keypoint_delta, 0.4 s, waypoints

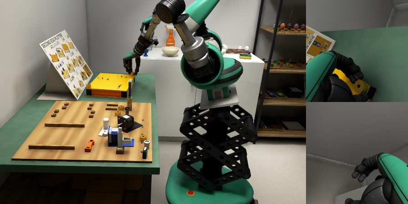R -24 326 1971, 0 100 0, -92 0 38, 40, tips 15 19 125, 23 74 126, 6 74 125, -10 40 66, -22 39 60. L -97 464 1561, 0 100 0, 75 0 -66, 25, tips 15 -27 125, 24 -67 125, 6 -66 125, -10 -41 65, -22 -40 58. Base. Camera 1378, 1 38 92, 100 -3 0

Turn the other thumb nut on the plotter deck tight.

R500500500504500498496500502t500500500i500500500m500500500r499500500l500500500 L500500500505501536493500466t500500500i500500501m500499501r500500501l501501501 B500500500
